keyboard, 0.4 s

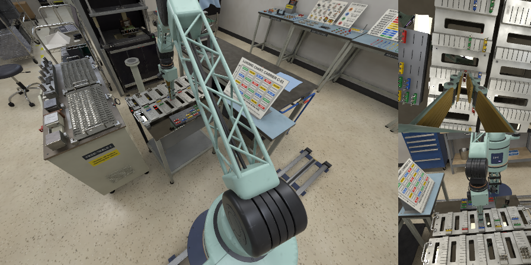R -213 725 972, 0 100 0, -62 0 79, 13. Camera 795, 0 77 64, 100 0 0

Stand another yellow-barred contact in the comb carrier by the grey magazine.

> d1 r12 s2
